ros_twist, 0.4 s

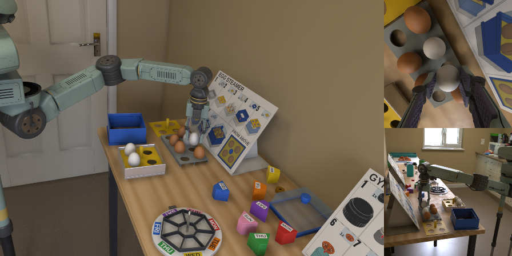R 802 -196 78, 0 -1 -100, 77 -64 0, 42. Base. Camera 78 -1104 716, 55 70 -46, 82 -57 11

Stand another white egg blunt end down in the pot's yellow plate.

twist: {linear: {x: -0.152, y: 0.027, z: 0.118}, angular: {x: 0.01, y: -0.01, z: -0.23}}
gripper: {position: 0.039}
cmd_vel: {linear: {x: 0.000, y: 0.000}, angular: {z: 0.000}}
